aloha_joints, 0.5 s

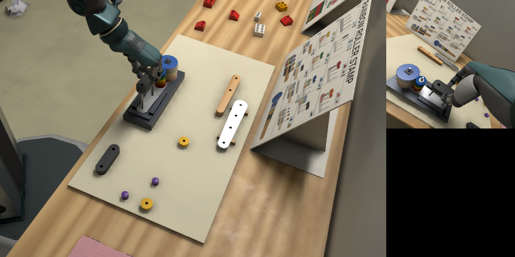R joints 26 68 132 -57 14, 398 -142 124, 9 12 -99, 80 -61 0, 12, tips 15 28 124, 15 64 125, 7 45 62. Torso joints 858. Base. Camera 289 -805 763, 22 59 -78, 97 -24 10
[0.460, 1.185, 2.296, -0.999, 0.240, 0.12, 0.015, 0.028, 0.124, 0.015, 0.064, 0.125, 0.007, 0.045, 0.062, 0.858, 0.000, 0.000, 0.000]

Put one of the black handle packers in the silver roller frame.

[0.459, 1.206, 2.278, -1.003, 0.241, 0.00, 0.016, 0.039, 0.121, 0.017, 0.054, 0.122, 0.007, 0.045, 0.062, 0.858, 0.000, 0.000, 0.000]
